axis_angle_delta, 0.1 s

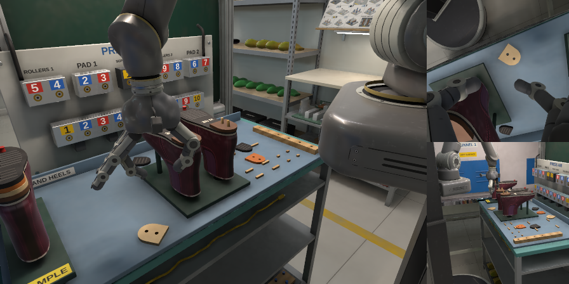R 472 167 171, -5 0 -100, 70 71 -3, 55, tips 0 -40 163, 30 124 157, 0 38 166, -30 122 159. Base. Camera 108 547 479, 47 -78 -42, -86 -51 -2

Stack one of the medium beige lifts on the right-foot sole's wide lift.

position: 0.4 2.0 -2.9; rotation: 0.02 -0.06 1.00 18.5; gripper: 5.5; thumb: 0.0 0.0 0.1; index: 0.0 0.0 0.0; middle: 0.0 0.0 0.0; ring: 0.0 0.4 -0.3
